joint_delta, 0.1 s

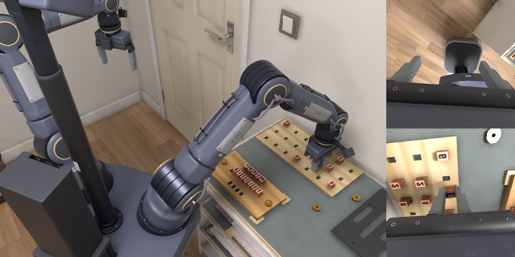R joints 22 34 -27 83 0 51 78, 420 -529 75, 0 0 -100, -87 50 0, 19. L joints -17 9 2 91 -19 87 21, 405 185 332, 0 0 -100, 0 -100 0, 110. Torso joints 503. Base. Camera -423 -508 984, 65 33 -68, 41 -91 -5

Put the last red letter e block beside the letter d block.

R418454480592472473566481 B500500500
